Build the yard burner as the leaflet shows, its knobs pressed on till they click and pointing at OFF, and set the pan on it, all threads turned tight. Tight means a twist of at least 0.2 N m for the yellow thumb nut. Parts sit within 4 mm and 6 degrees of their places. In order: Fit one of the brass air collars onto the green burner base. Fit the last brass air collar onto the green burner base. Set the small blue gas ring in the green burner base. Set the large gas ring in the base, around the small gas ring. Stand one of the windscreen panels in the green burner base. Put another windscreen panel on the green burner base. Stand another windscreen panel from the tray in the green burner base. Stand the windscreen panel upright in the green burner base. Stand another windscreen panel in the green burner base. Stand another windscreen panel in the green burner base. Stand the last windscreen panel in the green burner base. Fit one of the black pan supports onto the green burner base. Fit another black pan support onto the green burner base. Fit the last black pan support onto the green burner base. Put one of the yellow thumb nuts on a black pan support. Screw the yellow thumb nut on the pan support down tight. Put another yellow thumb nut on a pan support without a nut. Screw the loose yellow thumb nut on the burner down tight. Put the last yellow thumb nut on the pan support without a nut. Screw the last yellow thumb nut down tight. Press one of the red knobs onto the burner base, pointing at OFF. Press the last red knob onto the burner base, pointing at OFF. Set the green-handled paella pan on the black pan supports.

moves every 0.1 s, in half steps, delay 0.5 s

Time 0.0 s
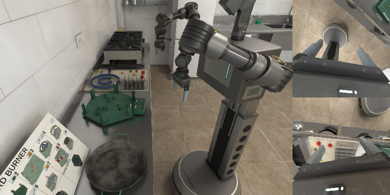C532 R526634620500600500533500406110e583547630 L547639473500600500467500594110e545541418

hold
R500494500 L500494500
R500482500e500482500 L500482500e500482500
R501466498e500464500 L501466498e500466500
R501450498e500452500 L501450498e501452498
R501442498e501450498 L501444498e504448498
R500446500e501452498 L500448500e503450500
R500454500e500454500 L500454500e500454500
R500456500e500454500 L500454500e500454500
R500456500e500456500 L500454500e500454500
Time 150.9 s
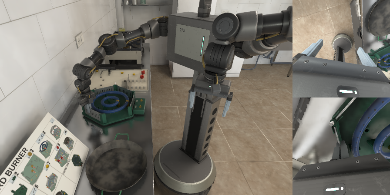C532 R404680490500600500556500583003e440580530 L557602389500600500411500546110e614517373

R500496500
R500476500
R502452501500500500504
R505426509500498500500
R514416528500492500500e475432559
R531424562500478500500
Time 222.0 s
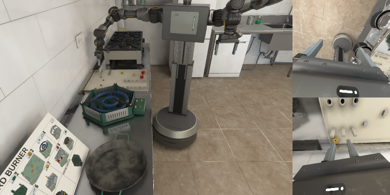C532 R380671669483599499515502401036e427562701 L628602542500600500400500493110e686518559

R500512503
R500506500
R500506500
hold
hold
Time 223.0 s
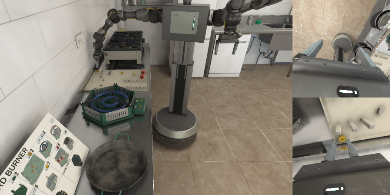C532 R374679675482598499504500400036e425565697 L628602543500600500400500493110e686518559

R491550498
R494534501
R499516502
R500504500
hold
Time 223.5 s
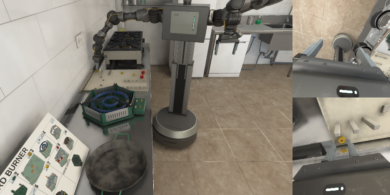C532 R372685675483598499504500400036e424570691 L628602543500600500400500493110e686518559

R500500500500500500465
hold
hold
hold
hold
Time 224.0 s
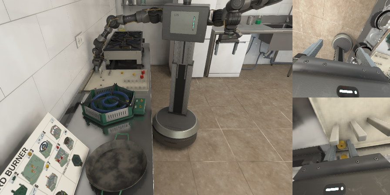C532 R371692675483599500504500400036e424576685 L628602543500600500400500493110e686518559

hold
hold
hold
R497500500
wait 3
R502480501
R503458500
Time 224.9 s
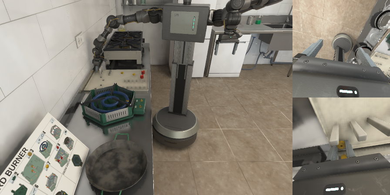C532 R371692675483599500504500400025e424576685 L628602543500600500400500493110e685518559

R504430501
R511414499
R517406501
R518406499
R516420499
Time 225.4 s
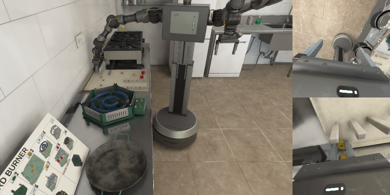C532 R371690675483599500504500400025e424575686 L628602542500600500400500493110e686518559

R510438500
R506458499
R504470498e506496522
R504478498
R504484501
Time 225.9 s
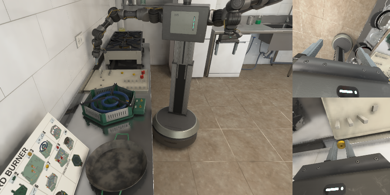C532 R374670675483598499504500400025e426563700 L628602543500600500400500493110e685518559

R503488500
R503492500
hold
R500498500
hold
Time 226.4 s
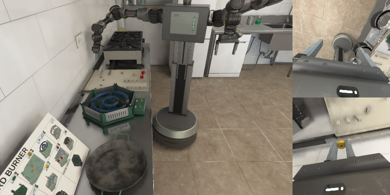C532 R375660675483599500504500400025e429560707 L628602543500600500400500493110e686518559

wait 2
B500500504
B500500517
R501498498 B500500536
L504500501 B500500552
R504496495 B500500561
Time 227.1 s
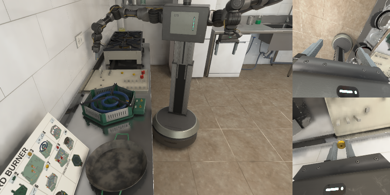C532 R376659675483599500504500400025e429559707 L628602543500600500400500493110e686518559

R504498495 L506502499 B500500565
L503500500 B500500563
B500500553
R498500503 B500500538
R496500505 B500500521
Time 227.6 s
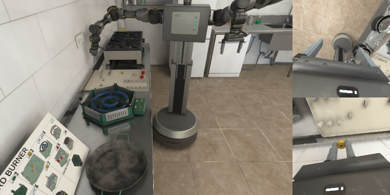C532 R376659651483599498515500401025e426559693 L642602549500600500402500482110e695518569

L496500499 B504500506
R496502505 B514500499
R499502502 B522500498
R500502493 B520500500
hold
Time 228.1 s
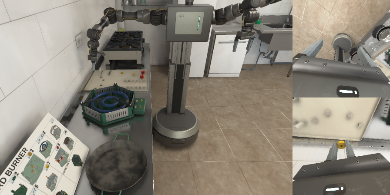C532 R383659611484599495534501406025e424559660 L664602562500600500407500463110e713518594

hold
B500500500
L499492517 B502500500
B503500500
B504500500
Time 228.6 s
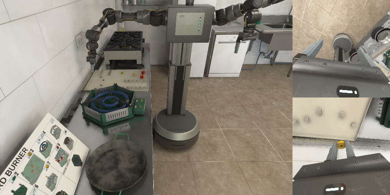C532 R383659603484599495534501406025e424559652 L663602553500600500407500463110e713518588

B506500500
B507500500
B507500500
B507500500
B508500500
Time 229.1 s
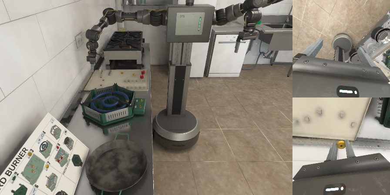C532 R383659604484599494534500406025e424559651 L663602554500600500407500463110e713518587

B509500500
B510500500
B510500500
B510500500
B511500499
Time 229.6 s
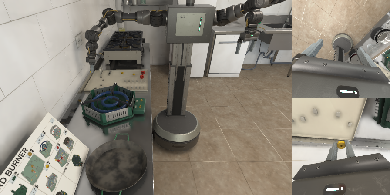C532 R383659600484599494534500406025e424559647 L664602550500600500407500463110e713518583

B511500499
B511500500
B511500500
B511500500
B511500500
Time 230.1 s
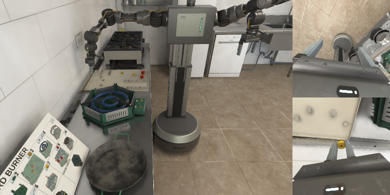C532 R383659594484599494534500406025e424559642 L664602545500600500407500463110e713518578

B510500500
B510500500
B510500500
B510500500
B509500500
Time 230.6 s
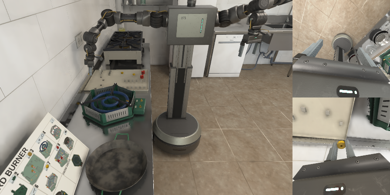C532 R383659588484599495534500406025e424559636 L663602538500600500407500463110e713518572

B508500500
B508500500
B507500500
B506500500
B506500500
